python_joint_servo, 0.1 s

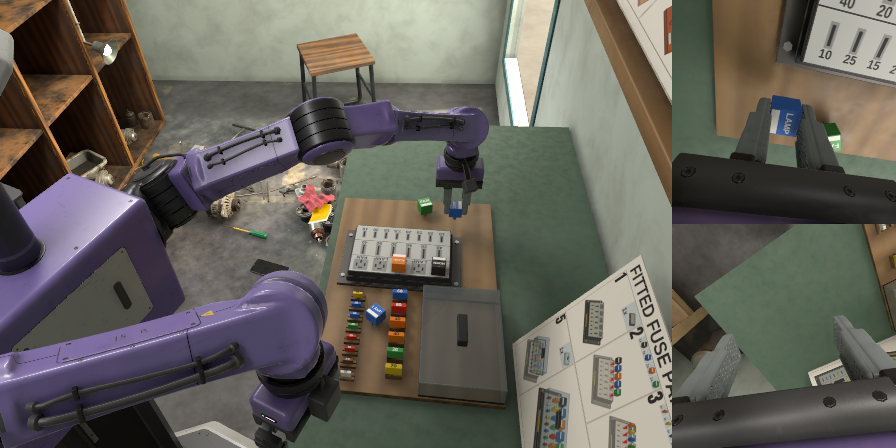R joints 140 6 55 78 115 98 -158, 489 3 293, 0 0 -100, 0 100 0, 94. L joints 117 26 -50 60 59 -76 67, 456 667 78, 0 0 -100, -94 -34 0, 28. Torso joints 748. Base. Camera 701 -223 905, -39 61 -69, 88 47 -7
right.servo_j([2.447, 0.097, 0.957, 1.366, 2.012, 1.710, -2.758])
right.gripper.move(0.094)
left.servo_j([2.038, 0.451, -0.866, 1.049, 1.029, -1.325, 1.174])
left.gripper.move(0.028)
torso.move(0.748)
base.move(0.000, 0.000, 0.000)

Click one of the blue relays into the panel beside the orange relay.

left.servo_j([2.132, 0.368, -0.924, 1.170, 1.039, -1.344, 1.367])
left.gripper.move(0.000)
